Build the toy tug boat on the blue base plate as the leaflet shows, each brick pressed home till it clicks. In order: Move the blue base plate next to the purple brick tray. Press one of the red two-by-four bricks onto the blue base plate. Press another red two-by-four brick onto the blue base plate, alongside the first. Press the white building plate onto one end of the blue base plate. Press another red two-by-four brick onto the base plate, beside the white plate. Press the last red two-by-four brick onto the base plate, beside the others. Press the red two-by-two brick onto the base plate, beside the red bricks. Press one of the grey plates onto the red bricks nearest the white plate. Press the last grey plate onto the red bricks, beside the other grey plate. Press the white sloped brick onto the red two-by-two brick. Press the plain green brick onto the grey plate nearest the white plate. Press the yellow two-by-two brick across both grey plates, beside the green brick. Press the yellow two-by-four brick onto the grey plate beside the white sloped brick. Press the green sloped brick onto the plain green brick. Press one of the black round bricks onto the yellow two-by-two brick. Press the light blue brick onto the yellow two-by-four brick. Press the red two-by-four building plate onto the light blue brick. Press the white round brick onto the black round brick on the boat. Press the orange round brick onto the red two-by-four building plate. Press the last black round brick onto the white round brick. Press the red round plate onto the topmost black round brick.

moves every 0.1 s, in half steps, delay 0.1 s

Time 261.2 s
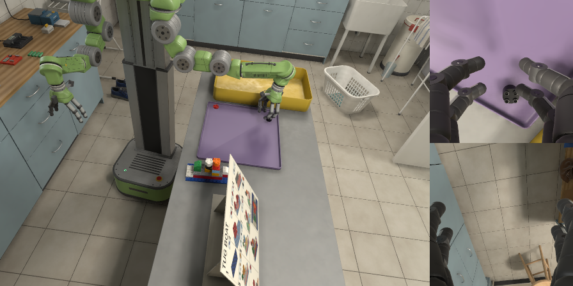C545 R353735511500600500597500477126t518426647i518574647m482574647r482426647e363699583 L592742546482598491456500590039t518528647i518473646m482473647r482527647e527684564

L516516525500496496500
L502510508
hold
L498498499
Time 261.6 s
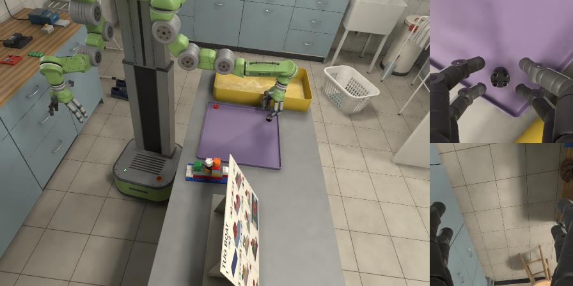C545 R353735511500600500597500477126t518426647i518574647m482574647r482426647e363699583 L597746553483598490452500588039t518528647i518473646m482473647r482527647e530684567

hold
L499500502t500498500i500501500m500502500r500498500
L498518499t500493500i500507500m500508500r500493500
L497538498502498501500t500488500i500512500m500512500r500488500
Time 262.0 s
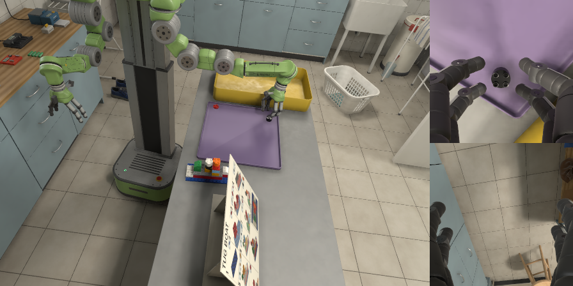C545 R353735511500600500597500477126t518426647i518574647m482574647r482426647e363699583 L597746553483598491452501588039t518527647i518473646m482473647r482527647e530684567

L497534498t500494500i500505500m500505500r500495500
L498518499t500495499i500506498m500507498r500493498
Lt500497500i500503500m500504500r500497500
L496502503t500498499i500502499m500503499r500497499
